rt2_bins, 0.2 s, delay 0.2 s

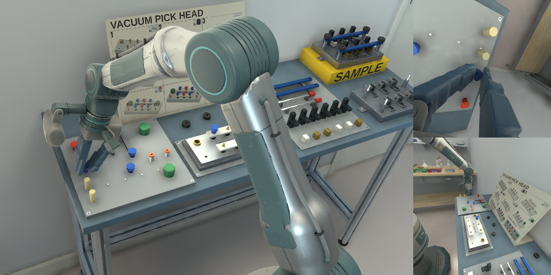R 574 231 40, 2 31 -95, 6 95 31, 15. Camera -151 403 824, 60 -44 -67, -51 -86 11

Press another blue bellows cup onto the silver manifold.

0 121 96 138 129 128 128 220
